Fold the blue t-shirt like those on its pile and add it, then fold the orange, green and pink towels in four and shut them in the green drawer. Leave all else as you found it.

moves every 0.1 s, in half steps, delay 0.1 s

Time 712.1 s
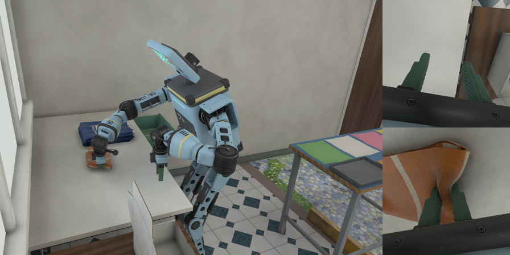C524 R382733637485591539532542415017e415662685 L474693557500600500526500404049e543646523

hold
hold
hold
R499506502500500500493
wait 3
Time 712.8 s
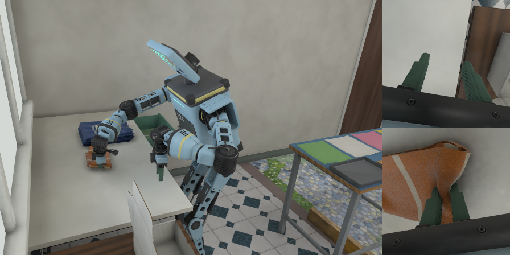C524 R382733637484590540532543415014e415662685 L474693557500600500526500404049e543646523

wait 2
R498492504498502499500
R497478507496502498500
R494460513496500498500
R494444517496500498500e475468535
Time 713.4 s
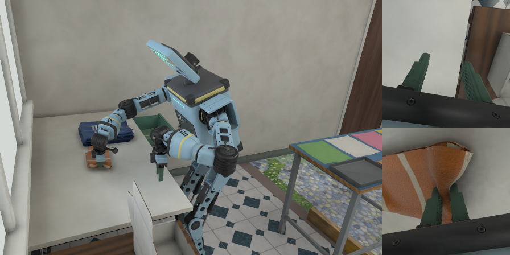C524 R382730638485591539532541415013e414661687 L474693557500600500526500404049e543646523

R495436520495500497500e475462539
R497438521495500497500e478466538
R495438520495500497500
R494440522495502497500
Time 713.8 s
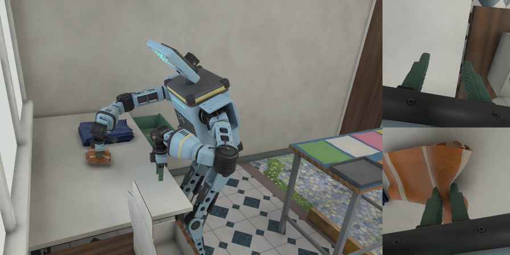C524 R381716642486593535533537413013e409654696 L474693557500600500526500404049e543646523

R494438522495502497500
R496440522496500498500
R496440522496500498500e488464534
R499438522495500497500e488450534
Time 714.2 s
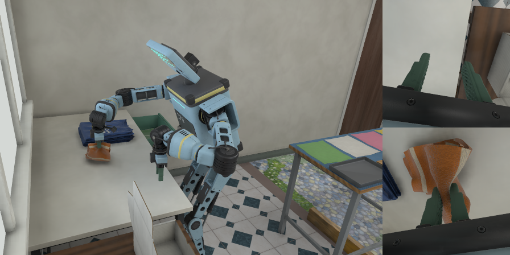C524 R380703647487594532533534412013e406648704 L474693557500600500526500404049e543646523

R501438521495498497500e491446533
R504438520495494497500e495444533
R504440520495492497500e496452531
R505438518495492497500e499450530
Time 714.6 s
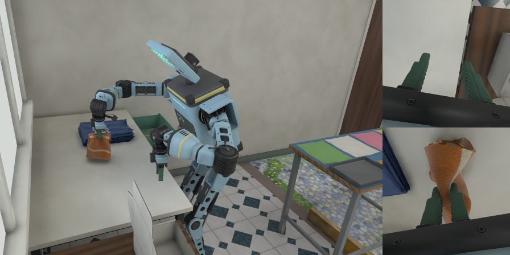C524 R380690652488595528536530412013e404637711 L474693557500600500527500404049e543646523

R508440519497492496500e502450529
R510436520496490498500e503452530
R514442522495488497500e505452536
R518444524495488497500e507454537
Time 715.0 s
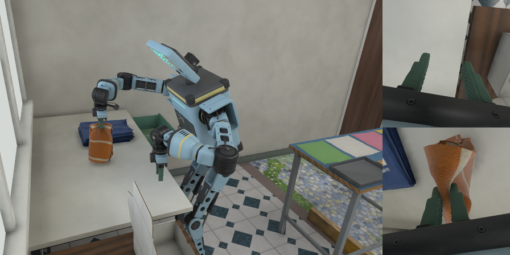C524 R382677656488596524542527413013e404626718 L474693557500600500526500404049e543646523

R525448527497484496500e508466544
R530452530497480496500e510466545
R535458534496478498500e514460546
R538460536498478499500e514468549
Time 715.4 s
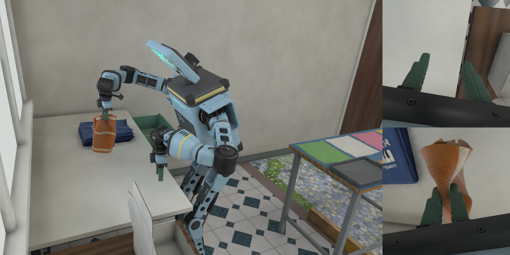C524 R387666662487597520553524418013e406618727 L474693557500600500526500404049e543646523

R542468538499478497500e513482548
R542474538499480497500
R544476538499480497500
R544476538499482497500
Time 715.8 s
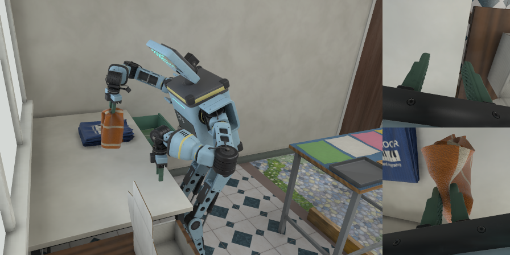C524 R396660670485597516565522427013e409613737 L474693557500600500526500404049e543647523

R538484531499484497500
R527492522500488500500
R515496511500494500500
hold
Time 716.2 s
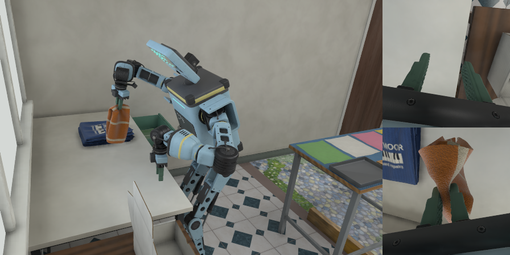C524 R403657676484598514572522434013e411613745 L474693557500600500526500404049e543647523

hold
hold
hold
hold
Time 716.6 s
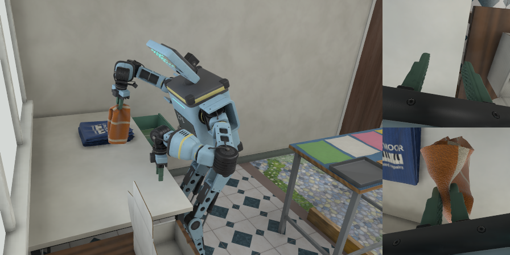C524 R403657677484598514572521434013e411613746 L474693557500600500526500404049e543647523

hold
hold
hold
hold
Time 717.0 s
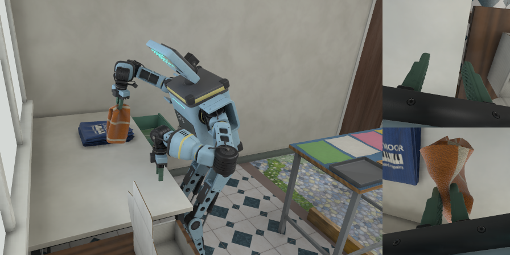C524 R403657677484598514572521434013e411613746 L474693557500600500526500404049e543647523

hold
hold
hold
hold
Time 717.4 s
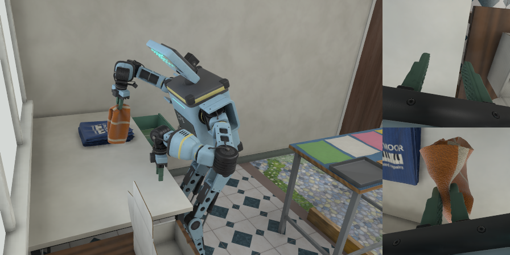C524 R403657677484598514572521434013e411613746 L474693557500600500526500404049e543647523

hold
hold
hold
hold
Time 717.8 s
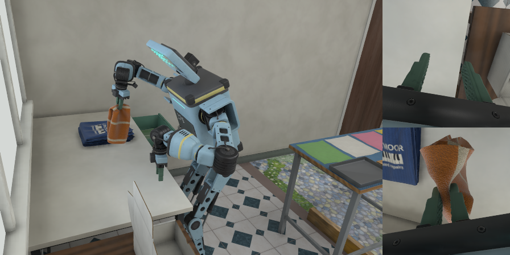C524 R403657677484598514572521434013e411613746 L474693557500600500526500404049e543647523

hold
hold
hold
hold
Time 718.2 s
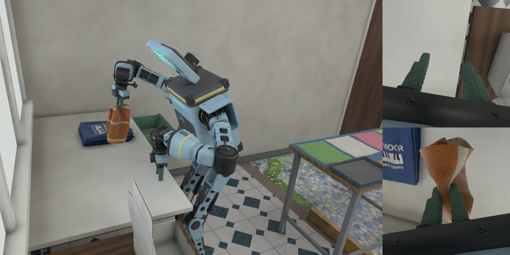C524 R403657677484598514572521434013e411613746 L474693557500600500526500404049e543647523

hold
hold
hold
hold
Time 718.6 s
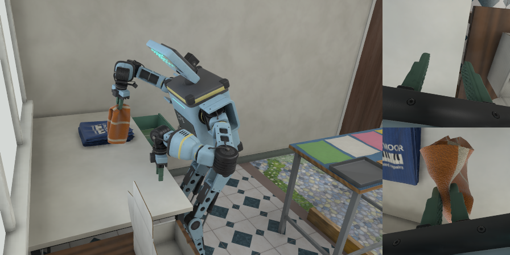C524 R403657677484598514572521434013e411613746 L474693557500600500526500404049e543647523

hold
hold
hold
hold
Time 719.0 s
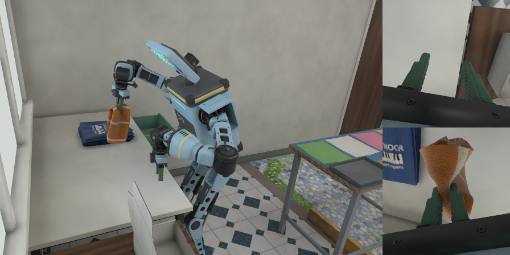C524 R403657677484598514572521434013e411613746 L474693557500600500526500404049e543647523

hold
hold
hold
hold
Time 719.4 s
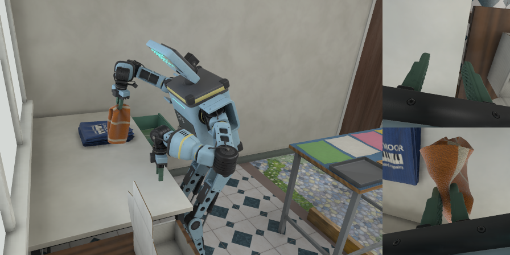C524 R403657677484598514572521434013e411613746 L474693557500600500526500404049e543647523

hold
hold
hold
hold
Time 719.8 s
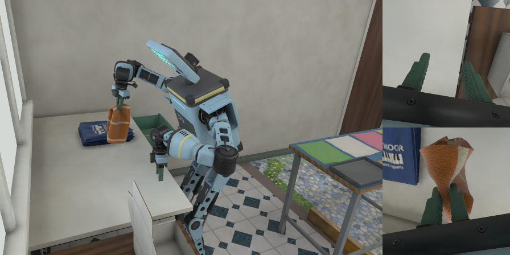C524 R403657677484598514572521434013e411613746 L474693557500600500526500404049e543647523

hold
B500499499
B499497497
B497493493
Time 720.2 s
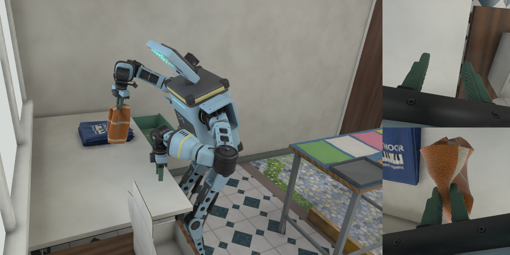C524 R403657677484598514571521433013e411613746 L473693557500600500526500404049e543647523

B495488488
B492483483
B490479479
B489475475
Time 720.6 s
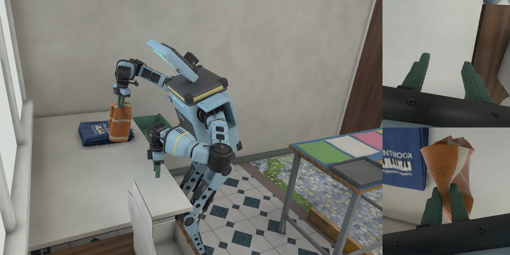C524 R404657688485598515569521431013e414613755 L469693565500600500522500403049e538647527

B488472471
B486469468
B485466465
R501498503 B484464464
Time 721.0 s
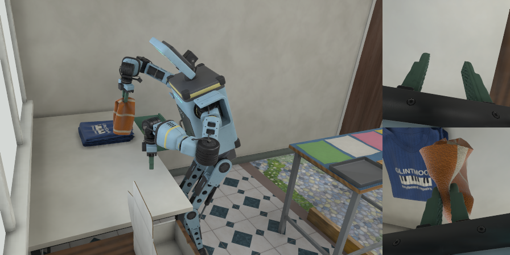C524 R406657712486598516563521425013e421613777 L460693584500600500514500401049e526647539

B483464463
B483463462
B483463461
B484464462
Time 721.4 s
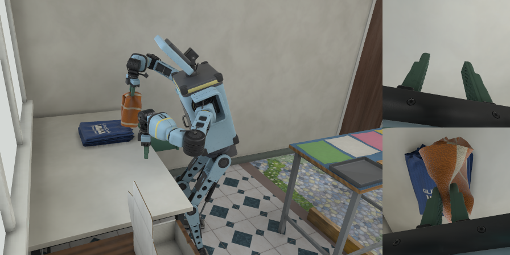C524 R412656743488598517554521419013e434613805 L451693610500600500502500400049e512647557

B484465464
B485467467
B486470469
R500500498500502500500 B488473472
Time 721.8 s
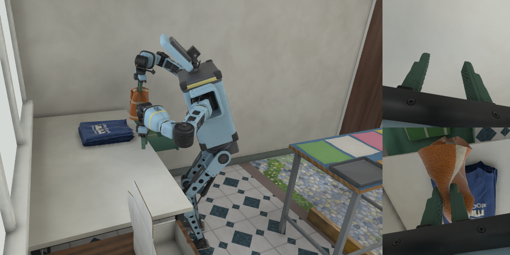C524 R421657771490598518545521413012e450613830 L446693634500600500492500400049e500647576

B490476475
B491480479
B493484484
B495489489
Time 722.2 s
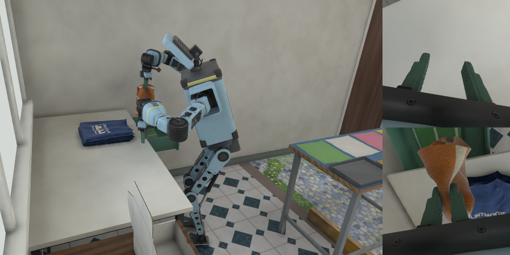C524 R428657789491598519539521410012e462613847 L443693651500600500485500401049e493647590

B498494494
hold
hold
hold
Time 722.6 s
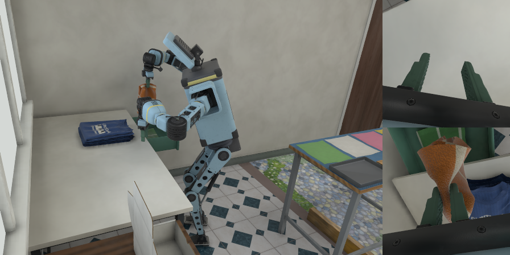C524 R430657792492598519537521410012e466613852 L443693654500600500483500401049e491647594

hold
hold
hold
hold
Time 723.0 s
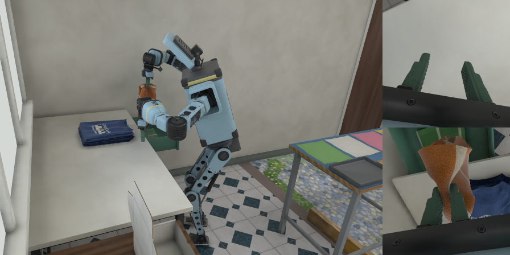C524 R430657792492598519537521410012e466613852 L443693654500600500483500401049e491647593

hold
hold
hold
hold
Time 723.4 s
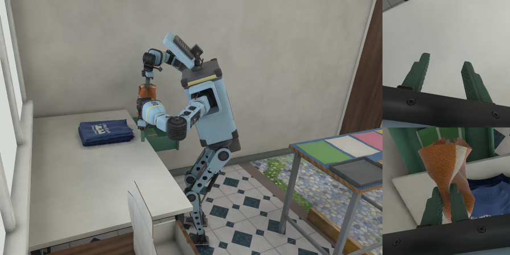C524 R430657792492598519537521410012e466613852 L443693654500600500483500401049e491647594

hold
hold
hold
hold
